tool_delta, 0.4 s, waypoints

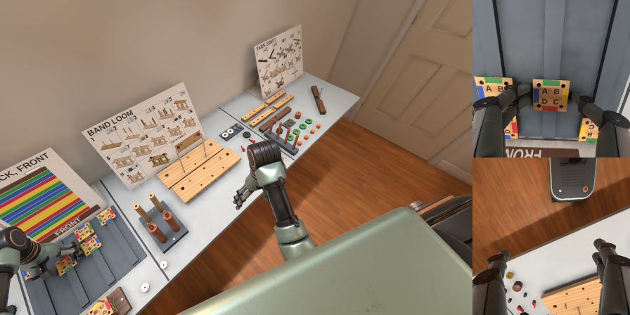R 71 651 323, 0 100 0, -92 0 -38, 126, tips 0 -75 146, 12 74 147, -12 74 147. L -577 769 131, 0 100 0, -71 0 -70, 63, tips 0 41 146, 12 -39 147, -12 -40 146. Base. Camera 787, 0 80 60, 100 0 0

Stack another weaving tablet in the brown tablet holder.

R500500500 L500500500500500500489t500495500i500505500m500505500 B500500500
